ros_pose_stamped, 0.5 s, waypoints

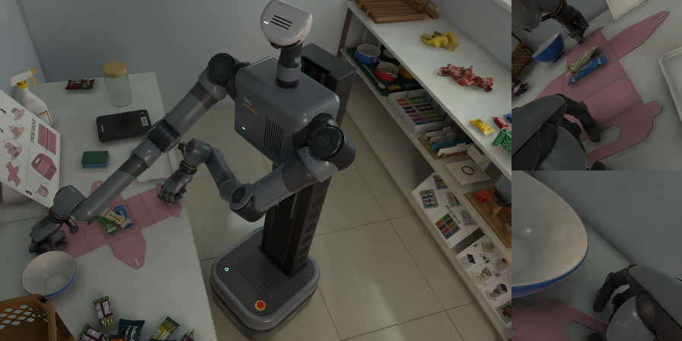R 741 -316 -1, 0 0 -100, 94 -35 0, 13, tips 17 26 107, 26 67 109, 6 44 75, -13 41 67. L 311 -240 -1, 0 0 -100, -100 -5 0, 13, tips 18 -26 107, 26 -67 109, 6 -44 75, -13 -41 67. Base. Camera 801 630 1209, -50 -47 -73, -74 67 7
right_pose: {position: {x: 0.7412, y: -0.3163, z: -0.0010}, orientation: {x: 0.823, y: 0.568, z: -0.001, w: 0.001}}
right_gripper: {position: 0.0129}
right_thumb: {thumb_x: 0.0174, thumb_y: 0.0259, thumb_z: 0.1073}
right_index: {index_x: 0.0258, index_y: 0.0668, index_z: 0.1088}
right_middle: {middle_x: 0.0056, middle_y: 0.0439, middle_z: 0.0747}
right_ring: {ring_x: -0.0131, ring_y: 0.0405, ring_z: 0.0668}
left_pose: {position: {x: 0.3114, y: -0.2396, z: -0.0007}, orientation: {x: -0.723, y: 0.690, z: 0.000, w: 0.002}}
left_gripper: {position: 0.0126}
left_thumb: {thumb_x: 0.0175, thumb_y: -0.0260, thumb_z: 0.1073}
left_index: {index_x: 0.0258, index_y: -0.0665, index_z: 0.1087}
left_middle: {middle_x: 0.0056, middle_y: -0.0437, middle_z: 0.0753}
left_ring: {ring_x: -0.0131, ring_y: -0.0406, ring_z: 0.0670}
base: {forward: 0.0000, left: 0.0000, turn_left: 0.000}

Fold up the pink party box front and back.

right_pose: {position: {x: 0.7410, y: -0.3163, z: -0.0019}, orientation: {x: 0.823, y: 0.568, z: -0.001, w: 0.001}}
right_gripper: {position: 0.0058}
right_thumb: {thumb_x: 0.0174, thumb_y: 0.0311, thumb_z: 0.1072}
right_index: {index_x: 0.0258, index_y: 0.0619, index_z: 0.1088}
right_middle: {middle_x: 0.0056, middle_y: 0.0439, middle_z: 0.0748}
right_ring: {ring_x: -0.0131, ring_y: 0.0405, ring_z: 0.0661}
left_pose: {position: {x: 0.3115, y: -0.2397, z: -0.0009}, orientation: {x: -0.723, y: 0.691, z: 0.000, w: 0.002}}
left_gripper: {position: 0.0056}
left_thumb: {thumb_x: 0.0175, thumb_y: -0.0310, thumb_z: 0.1073}
left_index: {index_x: 0.0257, index_y: -0.0613, index_z: 0.1086}
left_middle: {middle_x: 0.0056, middle_y: -0.0437, middle_z: 0.0754}
left_ring: {ring_x: -0.0129, ring_y: -0.0401, ring_z: 0.0671}
base: {forward: 0.0000, left: 0.0000, turn_left: -0.001}
